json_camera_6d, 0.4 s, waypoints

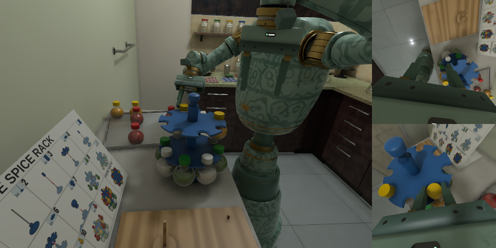R -6 -71 803, -23 90 -38, -96 -15 22, 35. L 163 -81 471, -5 90 43, -93 -20 31, 60. Base. Camera 510, 4 -90 -42
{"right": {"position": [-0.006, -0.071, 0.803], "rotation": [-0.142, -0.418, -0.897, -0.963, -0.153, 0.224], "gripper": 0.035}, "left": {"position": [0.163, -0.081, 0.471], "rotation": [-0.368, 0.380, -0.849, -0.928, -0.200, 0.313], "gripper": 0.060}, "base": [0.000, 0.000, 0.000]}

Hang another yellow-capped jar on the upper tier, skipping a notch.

{"right": {"position": [0.052, -0.069, 0.803], "rotation": [-0.142, -0.418, -0.897, -0.962, -0.153, 0.224], "gripper": 0.025}, "left": {"position": [0.163, -0.081, 0.471], "rotation": [-0.368, 0.380, -0.849, -0.928, -0.200, 0.313], "gripper": 0.060}, "base": [0.000, 0.000, 0.000]}
